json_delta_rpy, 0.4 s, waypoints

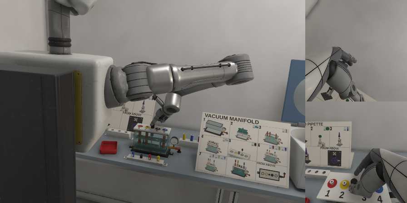R 554 -260 974, 18 55 -82, 96 -29 1, 14, tips 15 29 134, 16 72 135, 7 47 79, -11 43 71. L 599 99 1221, 54 -83 -16, -81 -45 -38, 104, tips 9 10 133, 25 -112 135, 7 -113 135, -11 -113 131. Base. Camera -620 -364 1416, 96 10 -27, 12 -99 7

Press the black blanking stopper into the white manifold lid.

{"right": {"position": {"x": -31.7, "y": 11.0, "z": 10.0}, "rotation": {"roll": -2.9, "pitch": 1.3, "yaw": -14.5}, "thumb": {"thumb_x": -0.1, "thumb_y": 0.1, "thumb_z": 0.0}, "index": {"index_x": -0.2, "index_y": -0.7, "index_z": -0.1}, "middle": {"middle_x": -0.1, "middle_y": 0.1, "middle_z": 1.0}, "ring": {"ring_x": 0.0, "ring_y": -0.3, "ring_z": 0.1}}, "left": {"position": {"x": -0.4, "y": 0.4, "z": 0.5}, "rotation": {"roll": 0.0, "pitch": -0.1, "yaw": 0.0}}, "base": {"forward": -0.1, "left": -0.1, "turn_left": 0.0}}
